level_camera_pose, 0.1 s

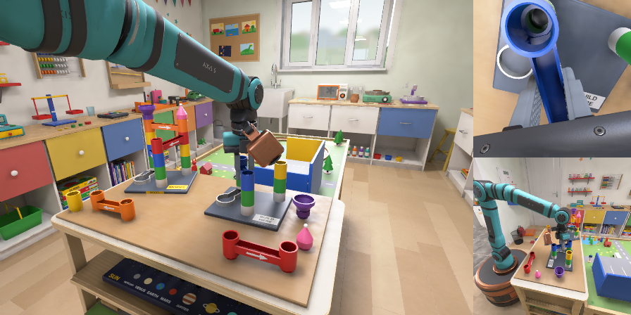R 17 283 663, 0 100 0, 99 0 11, 24. Camera 1151, -1 33 94, 100 2 0
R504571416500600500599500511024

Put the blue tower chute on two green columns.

R504571416500600500599500511046
